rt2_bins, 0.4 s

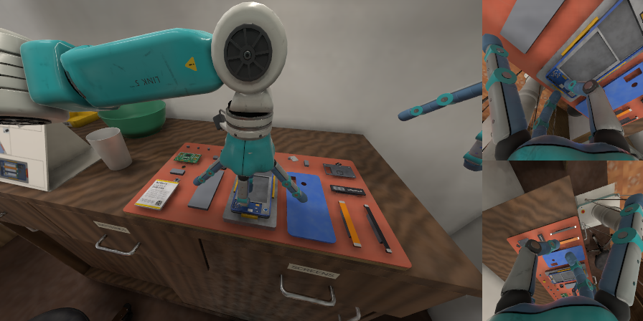R 362 -218 186, 1 1 -100, -46 89 0, 16, tips 0 -15 123, 96 0 109, 0 15 123, -96 0 109. L 357 52 68, 0 -1 -100, 100 1 0, 12, tips 0 13 123, 95 0 110, 0 -13 123, -95 0 110. Base. Camera 161 19 292, 78 18 -60, 22 -98 0

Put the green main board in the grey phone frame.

0 128 128 128 128 128 128 222 128 128 128 128 128 128 128 128 128 128 128 128 140 145 135 128 128 128 175 128 139 128 128 128 128 128 117 128 128 128 128 128 128 128
